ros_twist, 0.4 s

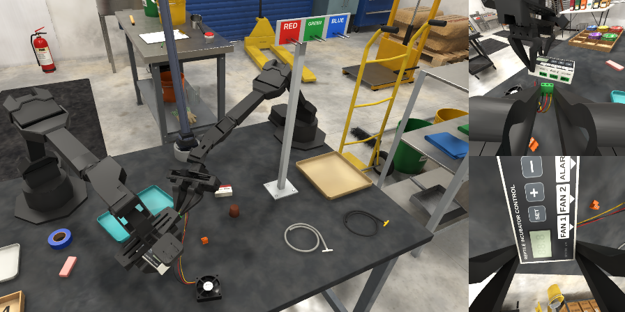R 499 -209 103, 4 28 -96, -39 89 24, 60. L 397 -141 133, 64 -62 -46, -75 -63 -19, 14. Camera 969 -264 742, -72 34 -60, 42 91 2

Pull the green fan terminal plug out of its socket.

right_twist: {linear: {x: -0.157, y: -0.033, z: -0.008}, angular: {x: -0.19, y: 0.31, z: -1.16}}
right_gripper: {position: 0.055}
left_twist: {linear: {x: -0.025, y: 0.010, z: -0.039}, angular: {x: -0.02, y: 0.46, z: 0.11}}
left_gripper: {position: 0.009}
